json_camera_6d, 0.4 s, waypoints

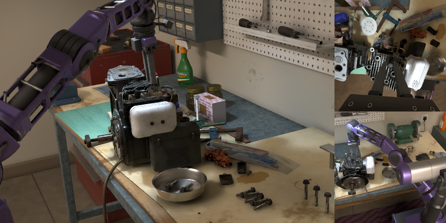R -49 -103 1556, 12 90 42, 41 34 -85, 21. Camera 663, -7 -94 -32
{"arm": {"position": [-0.049, -0.103, 1.556], "rotation": [0.906, -0.275, 0.323, 0.406, 0.341, -0.848], "gripper": 0.021}}

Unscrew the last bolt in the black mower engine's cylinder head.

{"arm": {"position": [-0.049, -0.102, 1.556], "rotation": [0.909, 0.065, -0.411, -0.397, 0.433, -0.809], "gripper": 0.027}}
